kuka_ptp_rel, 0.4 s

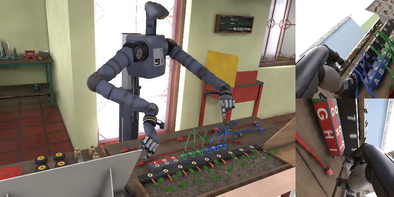R joints -4 69 -19 102 3 -73 46, 428 -608 51, -19 -66 -73, 93 -36 8, 16, tips 15 25 124, 15 69 125, 6 43 74, -10 41 66, -21 39 60. L joints 60 3 -69 57 114 -23 -69, 643 -189 155, 30 -57 -77, -18 76 -63, 15, tips 15 -26 124, 15 -68 125, 7 -44 74, -10 -40 66, -22 -39 60. Torso joints 719. Base. Camera 919 -1349 611, -51 80 -32, 83 55 4

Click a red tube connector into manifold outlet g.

R: PTP_REL {A1 1.52, A2 -1.76, A3 -1.78, A4 -0.88, A5 -3.01, A6 -1.48, A7 -1.67}
R: GRIP(15.9)
L: PTP_REL {A1 -0.03, A2 -0.08, A3 0.12, A4 -0.19, A5 0.07, A6 -0.12, A7 -0.17}
L: GRIP(15.5)
